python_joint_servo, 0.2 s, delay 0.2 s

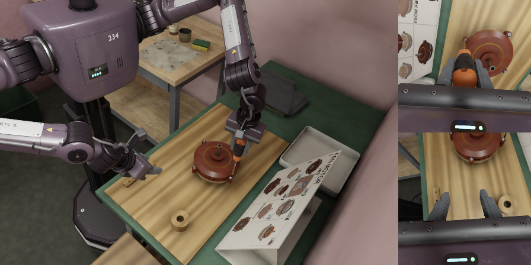R joints 112 55 -124 121 -31 20 71, 420 -56 211, -1 67 -74, 100 0 -1, 52. L joints 126 21 -140 85 -57 36 -103, 567 184 234, 0 0 -100, -96 -29 0, 33. Torso joints 813. Base. Camera 865 -371 924, -45 53 -72, 70 71 8
right.servo_j([1.953, 0.961, -2.167, 2.111, -0.542, 0.349, 1.235])
right.gripper.move(0.052)
left.servo_j([2.197, 0.362, -2.436, 1.487, -1.000, 0.622, -1.796])
left.gripper.move(0.033)
torso.move(0.813)
base.move(0.000, 0.000, 0.000)

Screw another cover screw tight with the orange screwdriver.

right.servo_j([1.953, 0.961, -2.167, 2.112, -0.542, 0.349, 1.235])
left.servo_j([2.198, 0.370, -2.418, 1.484, -1.025, 0.622, -1.809])
left.gripper.move(0.023)
